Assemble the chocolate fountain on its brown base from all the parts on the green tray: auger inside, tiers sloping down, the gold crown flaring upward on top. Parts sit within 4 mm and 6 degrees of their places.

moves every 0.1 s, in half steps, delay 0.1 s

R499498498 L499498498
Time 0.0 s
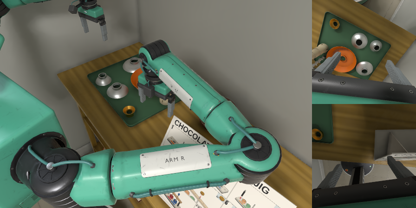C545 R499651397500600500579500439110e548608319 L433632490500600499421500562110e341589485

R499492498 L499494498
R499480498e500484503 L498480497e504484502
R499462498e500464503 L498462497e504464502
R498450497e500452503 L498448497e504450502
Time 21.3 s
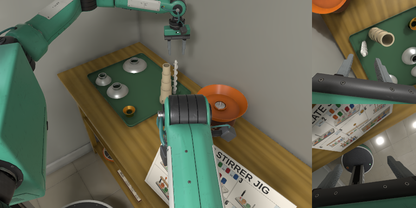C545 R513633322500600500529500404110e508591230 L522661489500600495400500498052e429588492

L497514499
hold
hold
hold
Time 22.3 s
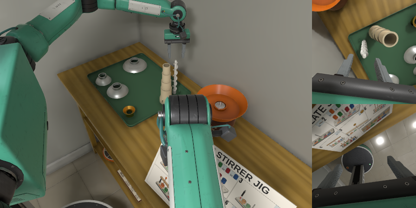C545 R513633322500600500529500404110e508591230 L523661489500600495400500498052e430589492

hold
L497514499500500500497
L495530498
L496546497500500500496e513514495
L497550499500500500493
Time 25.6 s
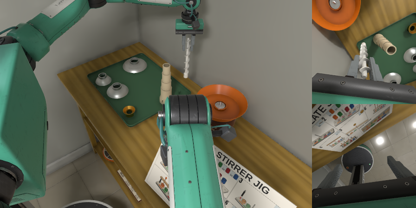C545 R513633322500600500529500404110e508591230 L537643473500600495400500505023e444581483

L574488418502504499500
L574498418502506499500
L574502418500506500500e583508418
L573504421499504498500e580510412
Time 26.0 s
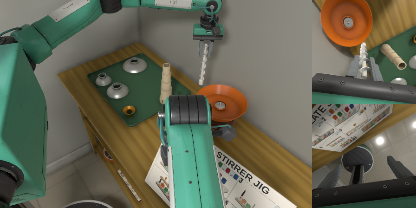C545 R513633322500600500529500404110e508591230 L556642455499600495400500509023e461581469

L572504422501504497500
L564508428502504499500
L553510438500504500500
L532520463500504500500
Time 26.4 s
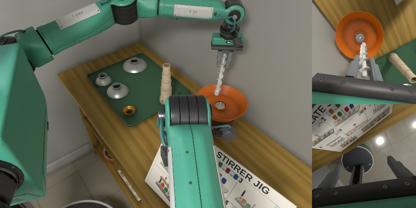C545 R513633322500600500529500404110e508591230 L568644442499600495401500512023e474585450

L514530484
L501522497
hold
hold
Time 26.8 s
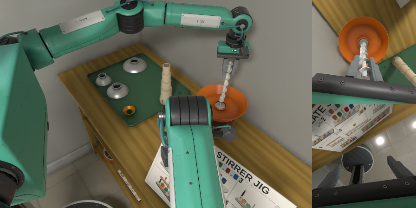C545 R513633322500600500529500404110e508591230 L570648439499600495401500513023e477588447

hold
hold
hold
L494498501
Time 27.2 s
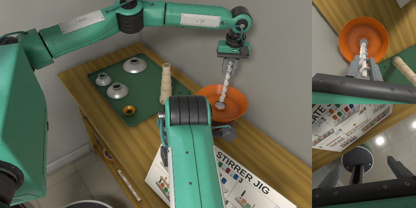C545 R513633322500600500529500404110e508591230 L570648439499600495401500513023e477588447

L493498504
hold
hold
hold
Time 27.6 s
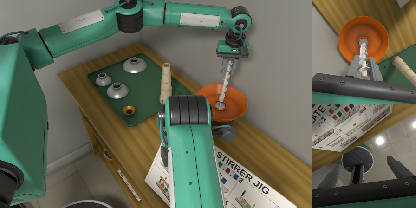C545 R513633322500600500529500404110e508591230 L570648440499600495401500513023e477588447

hold
L495502498
L495508498
L496510500
L496508500
L496508500
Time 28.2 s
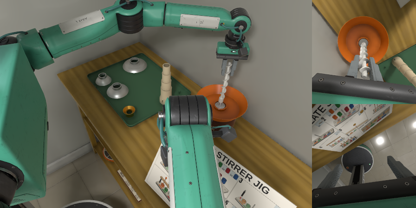C545 R513633322500600500529500404110e508591230 L570650439499600495401500513023e477589448

L496510500
L496510500
L496508500
L496508500
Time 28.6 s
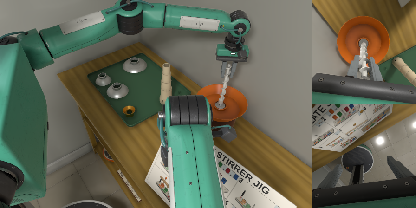C545 R513633322500600500529500404110e508591230 L570653439499600495401500513023e477590448

L496510500
L496510500
L496508500
L496506500
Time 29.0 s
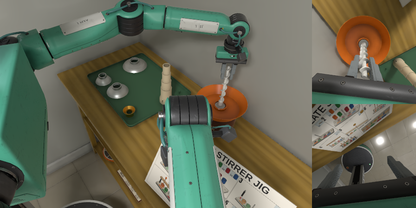C545 R513633322500600500529500404110e508591230 L570655439499600495401500513023e477591448

L496508500
L496510500
L496510500
L496498500
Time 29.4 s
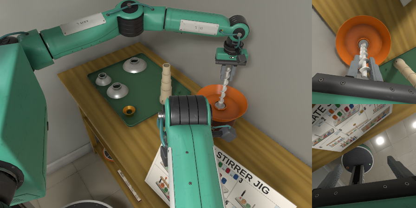C545 R513633322500600500529500404110e508591230 L570656439500600495401500513023e477592448

hold
hold
hold
hold
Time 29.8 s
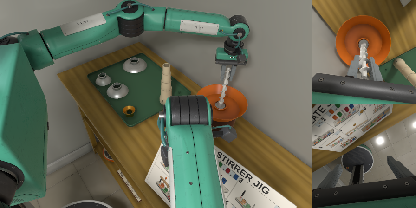C545 R513633322500600500529500404110e508591230 L570656439499600495401500513023e477592448

hold
L496498500500500500522
hold
hold
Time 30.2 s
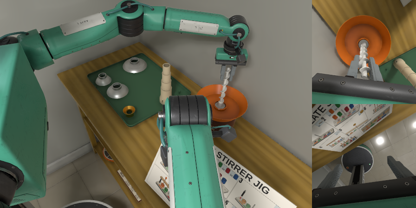C545 R513633322500600500529500404110e508591230 L570656439499600496401500513038e477591448

hold
hold
hold
hold
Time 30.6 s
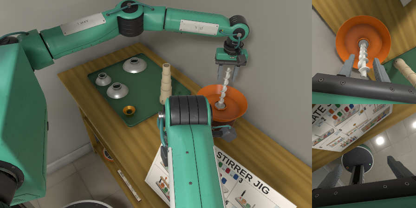C545 R513633322500600500529500404110e508591230 L570656439499600496401500513045e477591448

L496476500
L496452500
L494420501
L494402501
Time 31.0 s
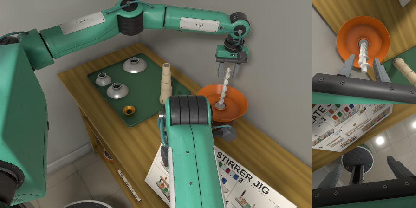C545 R513633322500600500529500404110e508591230 L570650439499600496401500513045e476587448

L491388505
L486392512
L476414531497498499500
L463444549496496500505
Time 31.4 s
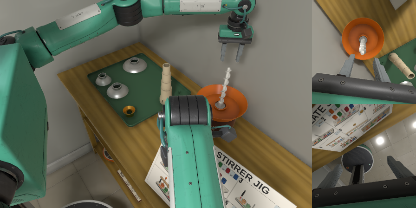C545 R513633322500600500529500404110e508591230 L568626442500600495401500512045e474578448

L451484571496494500500
L444516582493492499507
L437538583491490500500
L434548576491490500504e441518576
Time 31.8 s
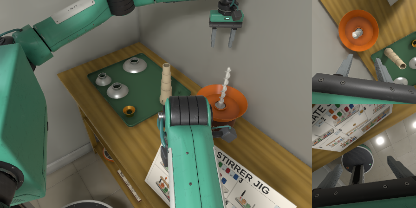C545 R513633322500600500529500404110e508591230 L559626456500600491400501508053e463578464

L428554565491490500500
L421554555491488500503
L412554544491488500500
L407554533491490500504
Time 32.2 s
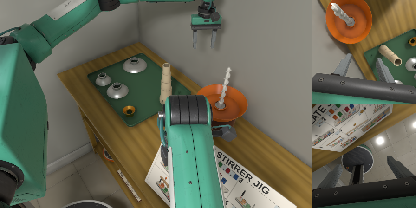C545 R513633322500600500529500404110e508591230 L542639470501599484400501499060e447582481

L404552519491490500500
L404550510491490500503
L403548504489490501500
L409544503491490500500
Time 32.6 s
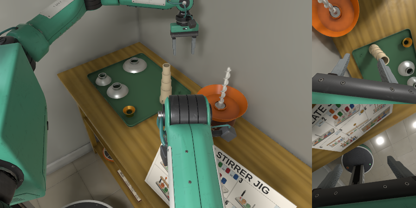C545 R513633322500600500529500404110e508591230 L524649473503598479400501492067e427588493

L424538502494492501500e437518526
L446526501496494500500e458508515
L474510498
L490502498498500501500
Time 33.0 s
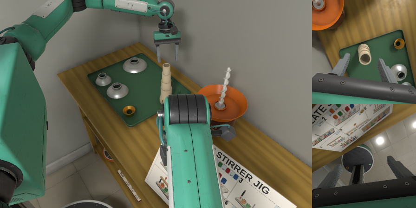C545 R513633322500600500529500404110e508591230 L510656473504597475401501486067e416590498

L498498496
hold
hold
hold
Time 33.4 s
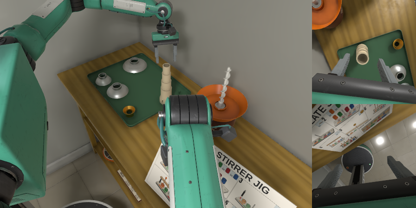C545 R513633322500600500529500404110e508591230 L510656473504597474401500487067e416590498

L499496498
L501496497
hold
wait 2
L499514498
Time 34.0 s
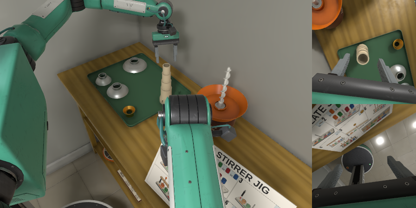C545 R513633322500600500529500404110e508591230 L510656473503597474401500487067e416590498

L500532500500500500497
L500544500
L499544498500500500497
L497548499
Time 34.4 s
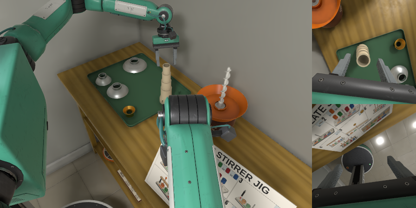C545 R513633322500600500529500404110e508591230 L511663473503597474401500487061e418593497

L497546499502500499497
L497548499
L499548498
L499542498
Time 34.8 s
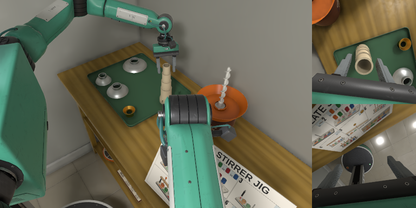C545 R513633322500600500529500404110e508591230 L511675473503597475401500487058e419597497

L499534498e513506495
L496518497e510504497
Le508504498
hold
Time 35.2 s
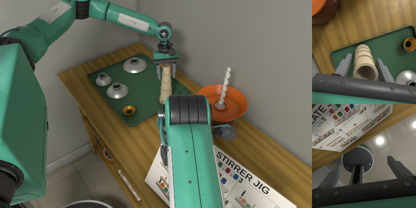C545 R513633322500600500529500404110e508590230 L511680473503597475401500487058e420598497

L499498498500500500476
hold
hold
hold
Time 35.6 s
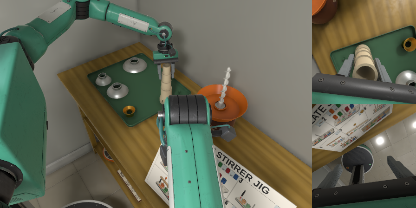C545 R513633322500600500529500404110e508590230 L511680473503597475401500487042e420598497

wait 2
L499474498499496498490
L499448498499494498500
L499414498499492498500
L496392497500490500500e489464501
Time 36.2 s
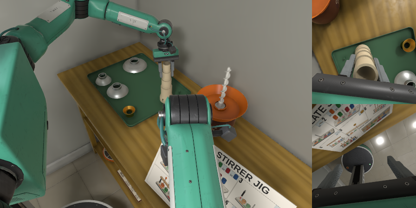C545 R513633322500600500529500404110e508590230 L511671473505597474401500484042e418596498

L496380497500488500500e487460500
L498380496502488499500e490460498
L499382498500488500500e494462497
L499382498500488500500e497460495
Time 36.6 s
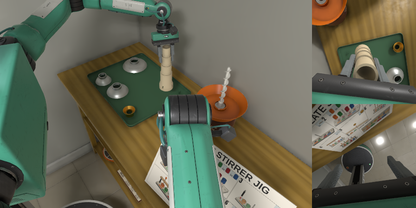C545 R513633322500600500529500404110e508591230 L511650473507597475403501476042e414587498

L501380497500486500500
L503382494502486499500
L514386488502488499500
L526388480500488500500
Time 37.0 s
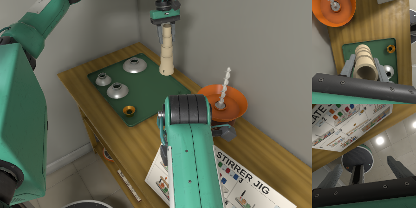C545 R513633322500600500529500404110e508591230 L512623473509597477406500466042e415579496

L543398470500488500500e554450469
L557406463500488500500e565448461
L571422454502488499500e577454453
L581438448501488497500e585462446
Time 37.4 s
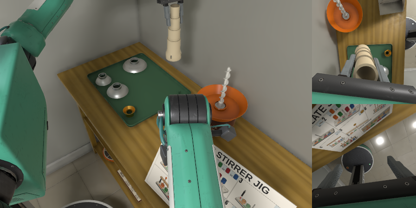C545 R513633322500600500529500404110e508591230 L524604466510597477409500458042e427569489

L589454442501488497500
L593468440500488500500
L595480441500488500500
L597484440501486497500
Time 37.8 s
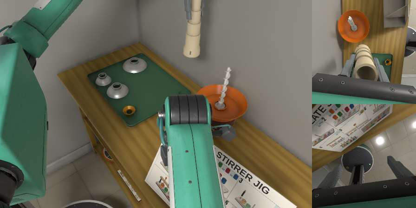C545 R513633322500600500529500404110e508591230 L541598456512597478413500451042e446564475

L595486441501486497500
L592486443502488499500
L585492446502490499500
L571498455502490499500
